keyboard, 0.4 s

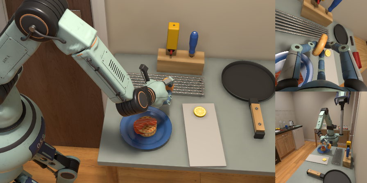R 105 905 781, 47 55 69, 87 -18 -46, 18, tips 0 -19 146, 13 9 145, -13 9 145. Base. Camera 1039, 0 76 65, 100 0 0

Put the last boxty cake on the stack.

> a30 r6 s36 i23 e27 j25 x15
